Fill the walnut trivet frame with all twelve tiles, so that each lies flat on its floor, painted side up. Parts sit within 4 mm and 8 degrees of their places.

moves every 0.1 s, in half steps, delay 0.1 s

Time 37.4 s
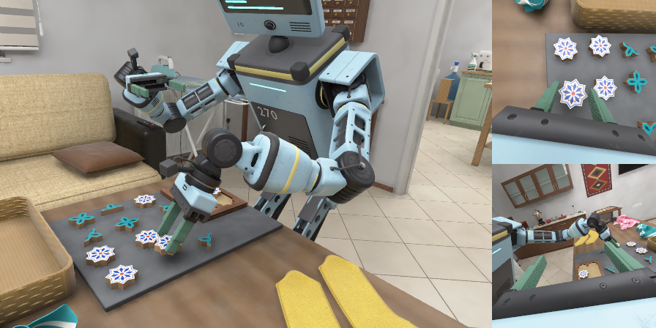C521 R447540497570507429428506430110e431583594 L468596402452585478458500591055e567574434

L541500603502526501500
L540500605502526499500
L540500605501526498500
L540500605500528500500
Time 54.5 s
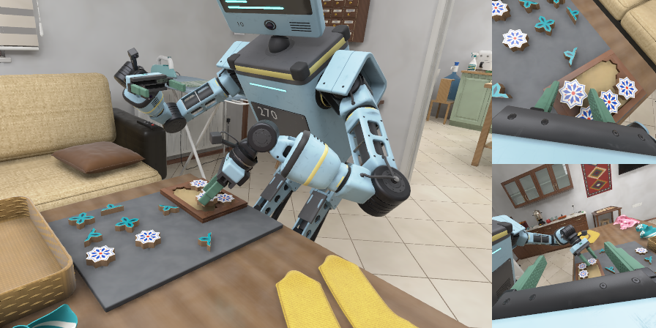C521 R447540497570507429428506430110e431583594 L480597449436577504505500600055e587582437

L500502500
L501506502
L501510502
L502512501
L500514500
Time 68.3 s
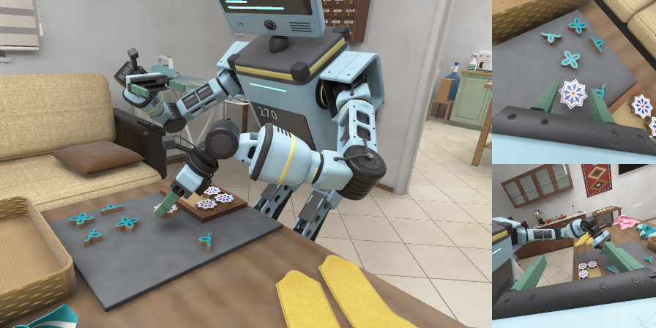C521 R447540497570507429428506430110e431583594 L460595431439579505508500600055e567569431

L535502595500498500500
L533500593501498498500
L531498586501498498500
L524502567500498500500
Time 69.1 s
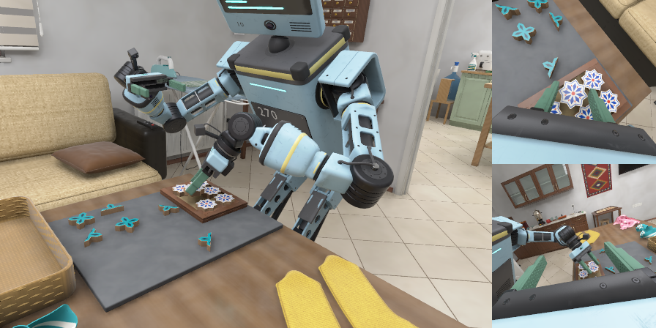C521 R447540497570507429428506430110e431583594 L471596460439579503505500600055e574575433

hold
L501500498
hold
hold
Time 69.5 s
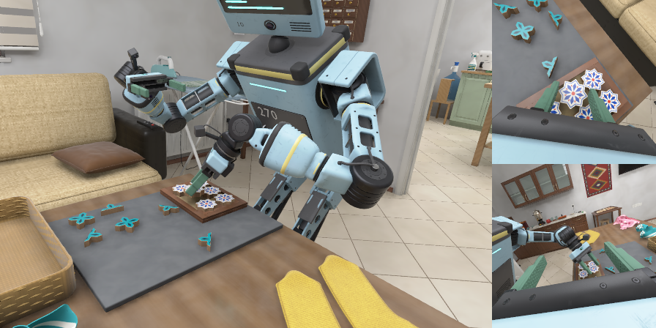C521 R447540497570507429428506430110e431583594 L471597460439579504506500600055e574575433

hold
L500502500
L500506500
L500512500
L500512500
L500514500
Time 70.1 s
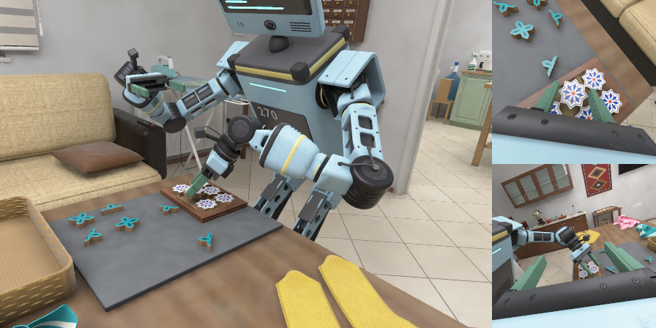C521 R447540497570507429428506430110e431583594 L471598460439579504506500600055e575576433

L500514500e504500499
L500512500
L500510500
hold
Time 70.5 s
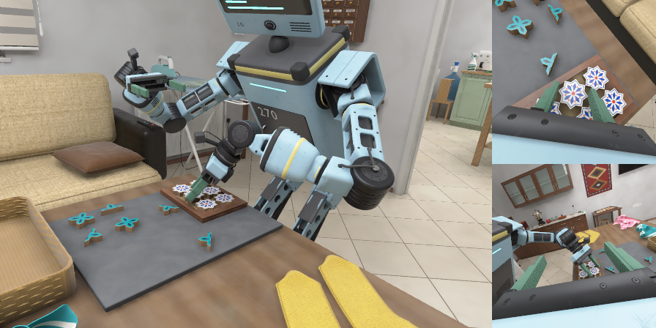C521 R447540497570507429428506430110e431583594 L471601460439579503505500600055e575576433

hold
hold
L500500500500500500510
L500500500500500500509
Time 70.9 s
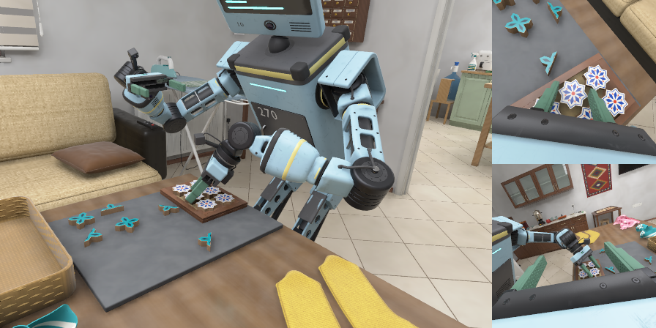C521 R447540497570507429428506430110e431583594 L471602460439579503505500600055e575576433

hold
hold
L500492500
L500478500
L492472491500494500500
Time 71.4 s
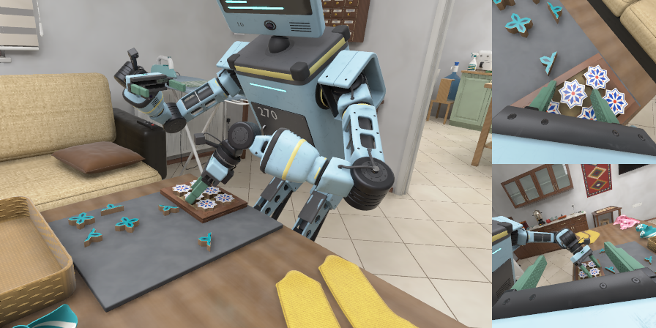C521 R447540497570507429428506430110e431583594 L471601460439579504505500600064e575576433

L476476474501482498500
L462486460501472496500
L452494449502468494500
L450500444502464494500
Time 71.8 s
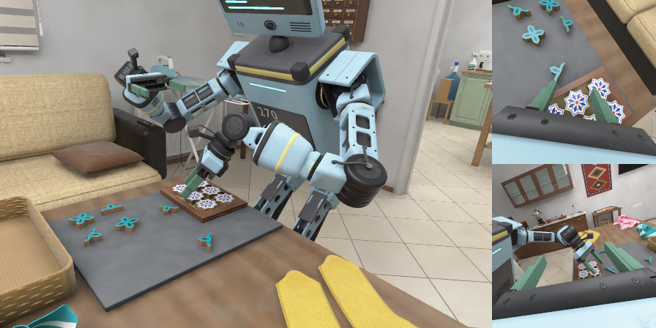C521 R447540497570507429428506430110e431583594 L466596455440580497494499600064e569575433

L448502443502462494500
L448502443501462496500
L450502444501462496500
L452502444500462494500
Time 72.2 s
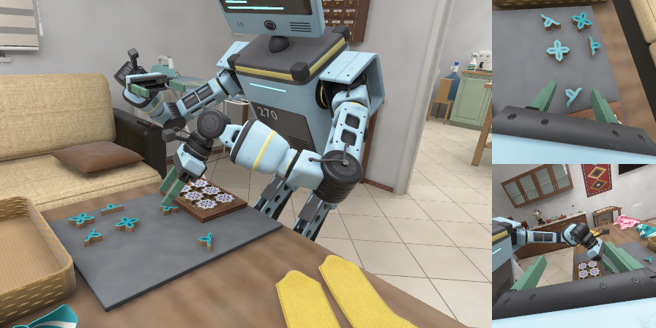C521 R447540497570507429428506430110e431583594 L454596442446582482466498594064e556574436

L453502447500462494500
L458504452499468496500
L462506460501478498500
L468508466500488500500
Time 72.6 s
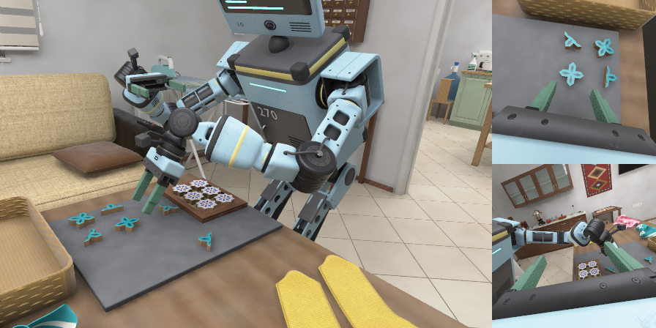C521 R447540497570507429428506430110e431583594 L443597430457585469441499581064e540569442

L473510471
L483510480498498499500
L492508491
hold
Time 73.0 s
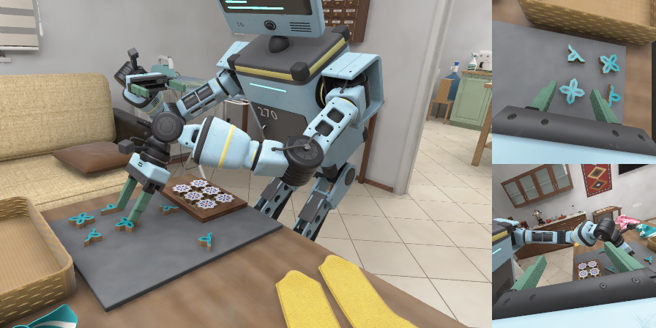C521 R447540497570507429428506430110e431583594 L438599425459585467438500578064e536568444

L500502500
hold
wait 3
L501508498500502500500
L499516498
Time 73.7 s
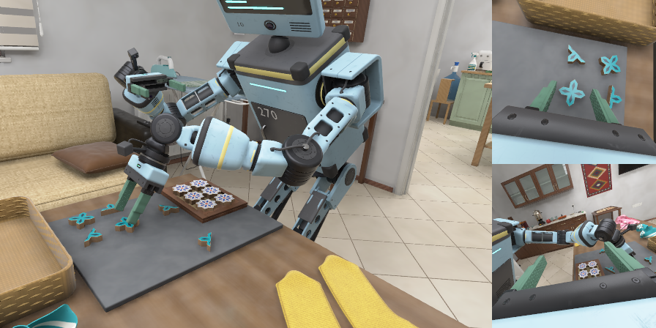C521 R447540497570507429428506430110e431583594 L437600425459585467438500578064e536568444

L499518498
L498516499
L500510500
hold
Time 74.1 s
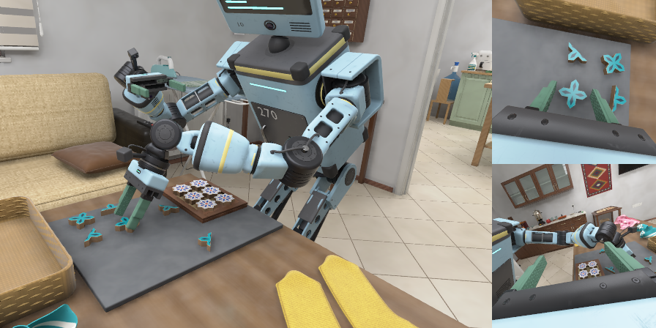C521 R447540497570507429428506430110e431583594 L437604424459585467438500579064e536570444

hold
L500500500500500500488
hold
hold
hold
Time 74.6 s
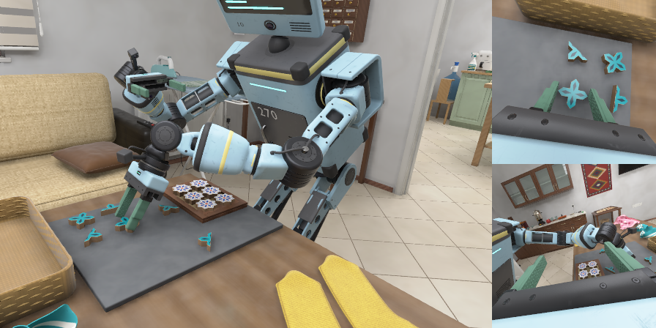C521 R447540497570507429428506430110e431583594 L437604424459585467438500579056e536570444

L500498500
L500486500
L503470503
L520460516
L541458531500498500500
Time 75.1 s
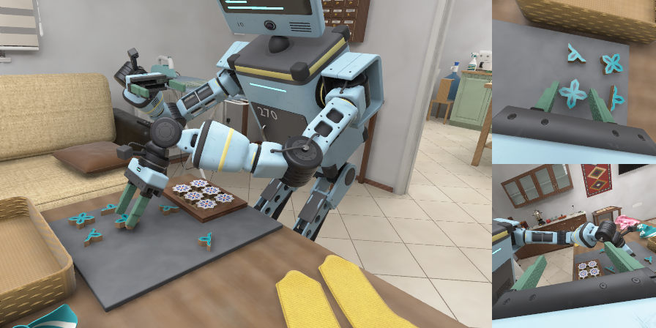C521 R447540497570507429428506430110e431583594 L438600424459585467438500579055e536568444

L561474547500496500500
L576492560500496500500
L583500566502496501500
L585500566e554518485
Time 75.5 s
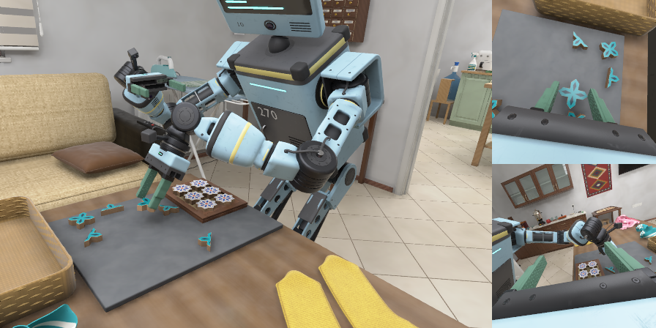C521 R447540497570507429428506430110e431583594 L450594434459585466437500577055e545571439

L584500568501496498500e552498478
L584502568501496498500e545482475
L580500563501496498500e540478476
L573502557501496498500e531474478
